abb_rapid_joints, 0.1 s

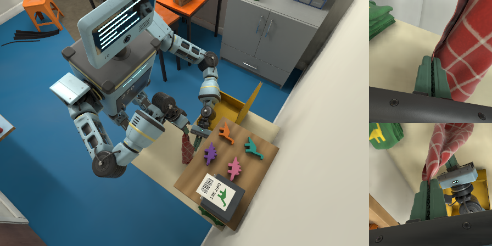R joints 109 26 -71 115 72 -99 1, 480 -58 1077, 39 11 -91, -92 15 -37, 2. L joints 78 31 -85 88 -53 18 -70, 520 -38 865, 21 -92 -33, -97 -23 1, 2. Torso joints 446. Base. Camera 742 -372 1936, -30 35 -89, 80 60 -3
T_ROB_R: MoveAbsJ [109.2,26.2,-71.4,114.6,71.9,-98.5,0.8], vmax, fine, tool0;
T_ROB_R: g_MoveTo 2.3;
T_ROB_L: MoveAbsJ [78.1,30.6,-84.6,88.3,-52.8,18.0,-70.5], vmax, fine, tool0;
T_ROB_L: g_MoveTo 1.8;
Set_torso [445.5];
Set_base [0.0,0.0,0.0];

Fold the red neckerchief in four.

T_ROB_R: MoveAbsJ [109.0,27.2,-71.2,115.8,72.4,-98.8,0.9], vmax, fine, tool0;
T_ROB_R: g_MoveTo 0.0;
T_ROB_L: MoveAbsJ [82.5,32.2,-90.0,91.2,-54.8,15.5,-65.9], vmax, fine, tool0;
T_ROB_L: g_MoveTo 2.5;
Set_base [-0.1,0.0,0.0];
